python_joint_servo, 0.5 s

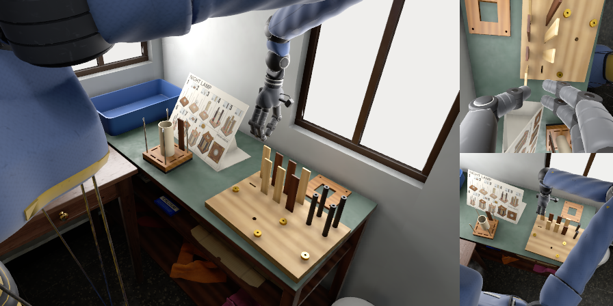R joints 100 33 -127 97 -59 8 -15, 764 -221 1005, -7 2 -100, -97 21 7, 18, tips 0 -21 177, 15 20 178, -15 20 178. Torso joints 917. Camera -178 -670 1611, 70 44 -56, 56 -83 5
arm.servo_j([1.748, 0.574, -2.208, 1.697, -1.030, 0.146, -0.260])
arm.gripper.move(0.018)
arm.move_thumb(0.000, -0.021, 0.177)
arm.move_index(0.015, 0.020, 0.178)
arm.move_middle(-0.015, 0.020, 0.178)
torso.move(0.917)

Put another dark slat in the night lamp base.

arm.servo_j([1.698, 0.664, -2.195, 1.650, -1.039, 0.114, -0.373])
arm.move_middle(-0.015, 0.019, 0.178)
torso.move(0.912)
